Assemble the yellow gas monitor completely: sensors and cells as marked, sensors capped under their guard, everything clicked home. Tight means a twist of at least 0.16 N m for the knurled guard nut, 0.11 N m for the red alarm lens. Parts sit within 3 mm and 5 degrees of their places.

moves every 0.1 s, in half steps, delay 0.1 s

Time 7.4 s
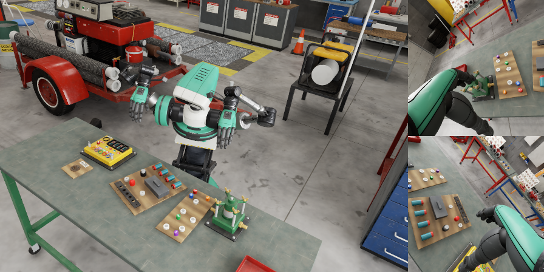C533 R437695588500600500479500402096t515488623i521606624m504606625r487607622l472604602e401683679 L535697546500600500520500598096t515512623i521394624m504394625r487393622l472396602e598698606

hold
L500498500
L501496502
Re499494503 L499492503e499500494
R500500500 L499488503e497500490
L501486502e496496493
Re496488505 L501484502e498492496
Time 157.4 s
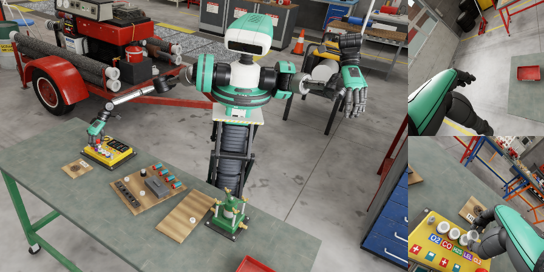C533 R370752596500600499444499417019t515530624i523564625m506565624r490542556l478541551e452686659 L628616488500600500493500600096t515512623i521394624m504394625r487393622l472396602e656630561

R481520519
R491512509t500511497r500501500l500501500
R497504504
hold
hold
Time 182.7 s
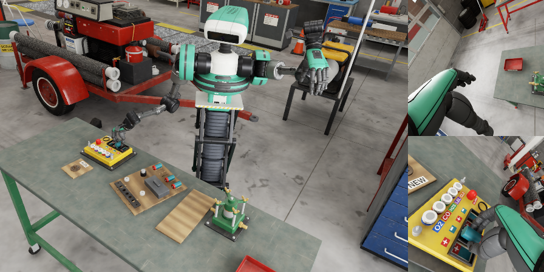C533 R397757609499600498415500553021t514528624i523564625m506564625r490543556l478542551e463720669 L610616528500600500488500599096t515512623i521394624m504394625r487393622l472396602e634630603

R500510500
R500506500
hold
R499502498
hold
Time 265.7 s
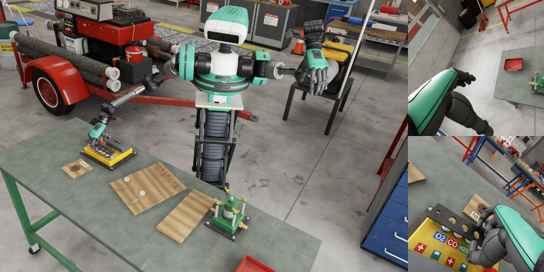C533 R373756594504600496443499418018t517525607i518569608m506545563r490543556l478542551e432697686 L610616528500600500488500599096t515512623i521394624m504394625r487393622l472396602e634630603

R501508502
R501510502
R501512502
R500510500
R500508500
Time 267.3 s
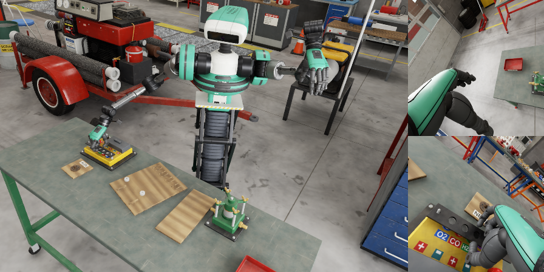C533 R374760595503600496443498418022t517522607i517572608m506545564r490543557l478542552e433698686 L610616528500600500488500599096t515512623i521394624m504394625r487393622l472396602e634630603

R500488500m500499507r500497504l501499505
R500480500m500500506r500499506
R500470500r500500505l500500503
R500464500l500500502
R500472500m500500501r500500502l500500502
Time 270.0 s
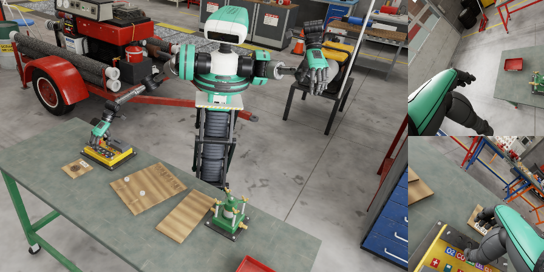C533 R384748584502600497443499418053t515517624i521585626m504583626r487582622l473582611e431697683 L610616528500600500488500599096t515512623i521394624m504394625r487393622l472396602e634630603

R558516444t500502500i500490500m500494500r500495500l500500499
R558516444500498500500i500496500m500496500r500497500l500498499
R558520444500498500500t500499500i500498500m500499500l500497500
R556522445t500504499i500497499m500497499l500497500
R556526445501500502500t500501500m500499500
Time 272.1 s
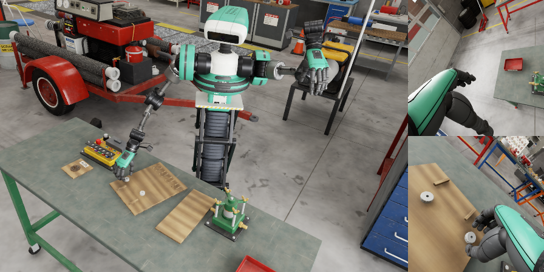C533 R419768551500600500444500417038t515520625i521573625m504573625r487574622l473576609e441711656 L610616528500600500488500599096t515512623i521394624m504394625r487393622l472396602e634630603

R500516500t500510500i500492500m500492500r500491500l500492500
R502512499t500512500i500488500m500488500r500487500l500488500
Rt500503499i500499500m500499500r500494500l500493500
R500502500t501508498i500497499m500499499r500495500l500494500
Rt501513496i500495498m500498499r500496500l500496500
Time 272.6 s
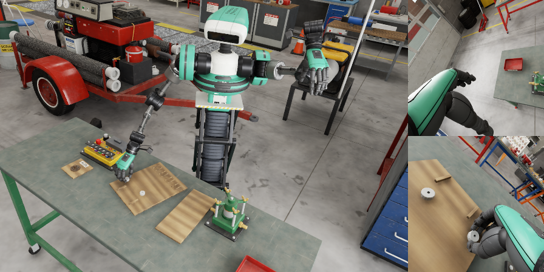C533 R419770551500600500444500417023t515529624i521566625m504567625r487564622l472565609e442711656 L610616528500600500488500599096t515512623i521394624m504394625r487393622l472396602e634630603

Rt501515496i500492498m500495499r500497500l500497500
Rt501511497r500497500l500498500
Rt501506499i499494499m500497499
R501498502i499495499
R501490502
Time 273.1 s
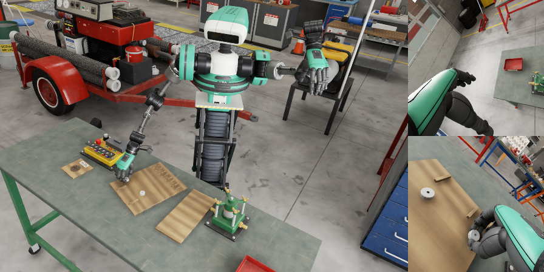C533 R419770551500600499444499417018t515532624i521564625m504565625r487559622l472562609e442711656 L610616528500600500488500599096t515512623i521394624m504394625r487393622l472396602e634630603

R497478504t501507498
R488464516
R476458531
R462454548
R453454557
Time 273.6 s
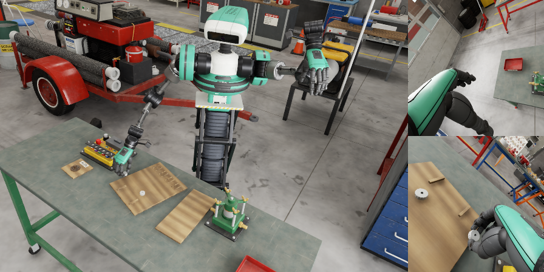C533 R415762555500600499444499417018t515532624i521564625m504565625r487559622l472562609e439709660 L610616528500600500488500599096t515512623i521394624m504394625r487393622l472396602e634630603

R450456563
R447460565t501509497i500494498
R447462565t501511497m500497499
R447466565i500493498
R453474560m500496499
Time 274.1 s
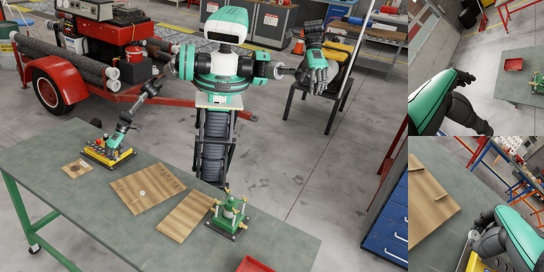C533 R400751574500600499445499417017t515532624i521564625m504565625r487559622l472562609e432700678 L610616528500600500488500599096t515512623i521394624m504394625r487393622l472396602e634630603

R460484551t501509498i499494499m500497499e494476540
R473498538t501507498i499495499
R483506523
R492508511
hold
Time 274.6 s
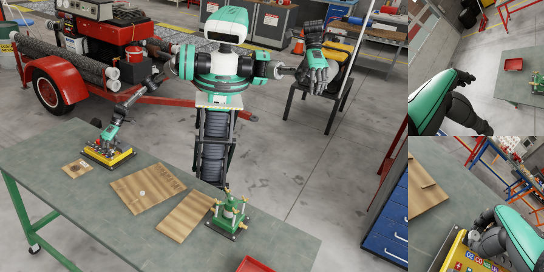C533 R393750582500600499445499417018t515532624i521564625m504565625r487559622l472562609e432697685 L610616528500600500488500599096t515512623i521394624m504394625r487393622l472396602e634630603

hold
hold
R500504500
R497510499
R497512499
R500508500
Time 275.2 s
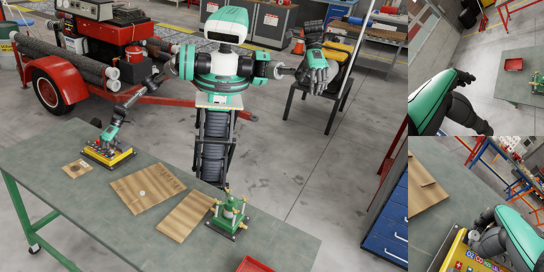C533 R393752582500600500445500417018t515532624i521564625m504565625r487559622l472562609e432698684 L610616528500600500488500599096t515512623i521394624m504394625r487393622l472396602e634630603

R502506499
R500508500
R500508500
R500506500
hold
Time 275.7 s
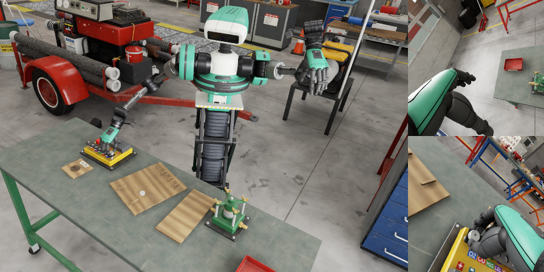C533 R393754582500600499445500417018t515532624i521564625m504565625r487559622l472562609e432698684 L610616528500600500488500599096t515512623i521394624m504394625r487393622l472396602e634630603

hold
R500498500t501506499i500497499m500498500
R500496500t500502500i500499500m500499500
Rt500499500i500501500m500501500r500501500l500501500
Rt500499500i500501500r500502500l500502500
Rt500498500i500502500m500502500r500503500l500503500
Rt500498500i500503500m500503500r500503500l500503500
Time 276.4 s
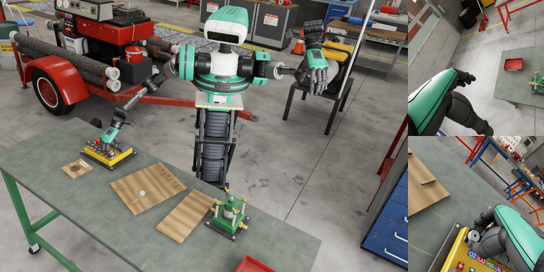C533 R393753582500600499445500417021t514530624i521565625m504566625r487560622l472563609e432698684 L610616528500600500488500599096t515512623i521394624m504394625r487393622l472396602e634630603

R498498501t500494500i500505500m500505500r500506500l500507500
R496498502r500510500l500509500
R489500506
R481500506
R473498501t501499500
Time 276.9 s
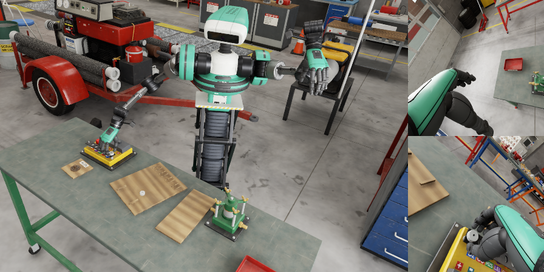C533 R392753583500600500445500417032t514524624i521570625m504571625r487571622l472573609e432697684 L610616528500600500488500599096t515512623i521394624m504394625r487393622l472396602e634630603

R475498491
R506500478
R540500469
R563498466
R568498475
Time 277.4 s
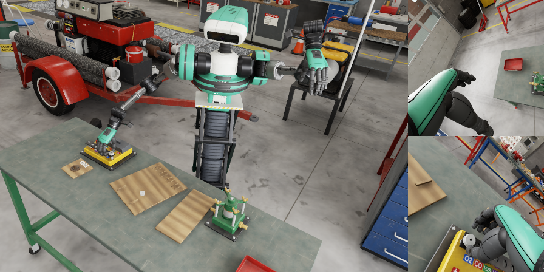C533 R393753579500600500445500417036t513520625i521570625m504571625r487572622l472573609e432699681 L609616529500600500488500599096t515512623i521394624m504394625r487393622l472396602e634630603

R550500500
R521500527
R483500541
R457500542
R440502544r500497499
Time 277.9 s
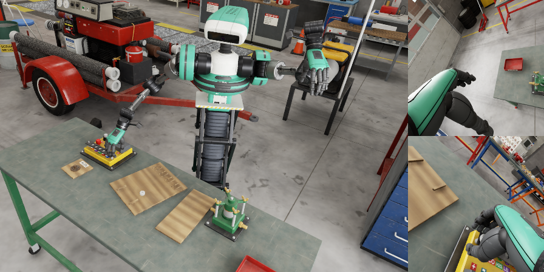C533 R399753581500600499445499417033t515523624i521570625m504571625r488575622l472573609e434699686 L610616528500600500488500599096t515512623i521394624m504394625r487393622l472396602e634630603

R438504540r500497499
R451504506m500495499e481484490
R470502471501500502500
R507498453
R542500457
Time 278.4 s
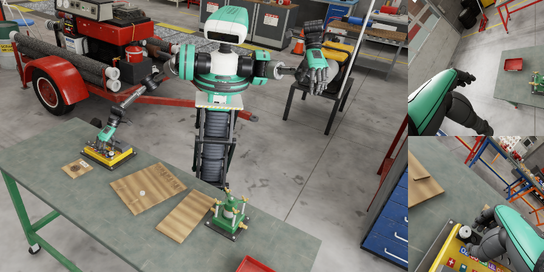C533 R388753584500600499445499416033t515523624i521571625m504571625r487571621l472573609e430696684 L609616529500600500488500599096t515512623i521394624m504394625r487393622l472396602e634629603

R563500466
R568498475
R548498501
R521498527
R483500541
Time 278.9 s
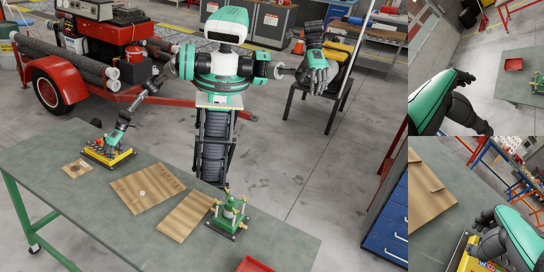C533 R402753578499600500445499417033t515523624i521571625m504571625r487571621l472573609e434700683 L610616528500600500488500599096t515512623i521394624m504394625r487393622l472396602e634630603

R455502543
R440504544
R440506539
R451506506
R469504471e474492464
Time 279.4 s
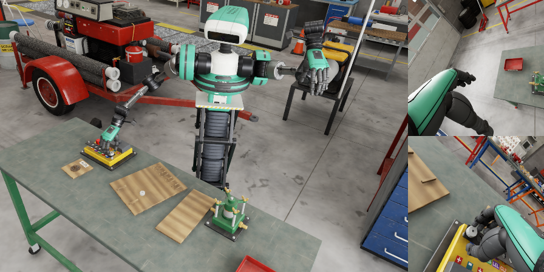C533 R390753587499600499445499416035t515523624i521573626m504571625r487571621l472573609e432696687 L610616528500600500488500599096t515512623i521394624m504394625r487393622l472396602e634630603

R507498453
R541498458
R563498466
R568498475
R549500503
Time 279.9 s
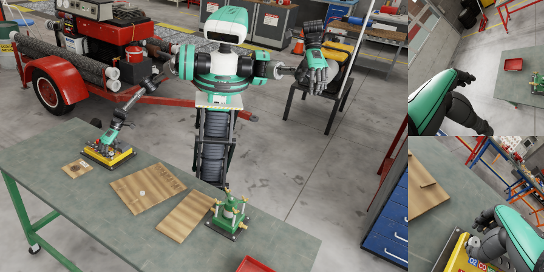C533 R397753577499600500445499416034t515522624i521571625m504571625r487571621l472573609e431699681 L609616528500600500488500599096t515512623i521394624m504394625r487393622l472396602e634630603

R521498527
R485500540
R454500541
R440504544
R440506544m499498500
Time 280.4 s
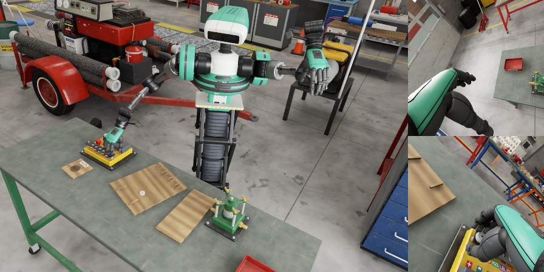C533 R396753583499600499446498416035t515523624i521571625m505575626r488571621l472573609e432696687 L610616528500600500488500599096t515512623i521394624m504394625r487393622l472396602e634630603

R460504531i500499500m499495499
Ri499494499m500499500
hold
Ri500499500
Ri500501500
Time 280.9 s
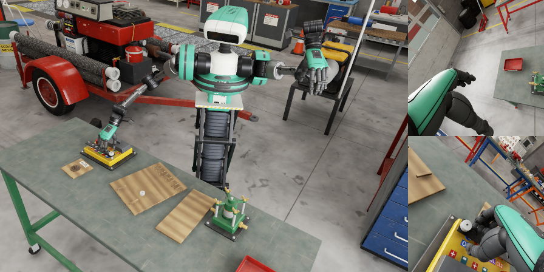C533 R390753589499600499445499416033t515523624i521570625m504571625r487571621l472573609e432695689 L609616529500600500488500599096t515512623i521394624m504394625r487393622l472396602e634630603

hold
hold
R499500498
hold
hold
